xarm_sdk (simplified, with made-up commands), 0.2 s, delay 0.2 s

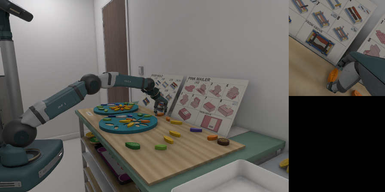R 648 501 32, -8 13 -99, 89 45 -1, 30, tips 15 14 124, 15 75 125, 6 44 66. Base. Camera 551 -696 362, -1 98 -17, 100 0 -3
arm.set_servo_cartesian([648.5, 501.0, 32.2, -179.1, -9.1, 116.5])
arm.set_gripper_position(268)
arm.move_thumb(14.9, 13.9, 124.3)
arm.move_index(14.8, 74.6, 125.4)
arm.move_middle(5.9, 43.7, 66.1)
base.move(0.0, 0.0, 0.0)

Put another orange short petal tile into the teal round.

arm.set_servo_cartesian([645.5, 497.0, 54.4, -179.0, -10.5, 114.4])
arm.set_gripper_position(136)
arm.move_thumb(15.3, 20.3, 123.7)
arm.move_index(16.1, 68.1, 124.8)
arm.move_middle(5.9, 43.7, 65.9)
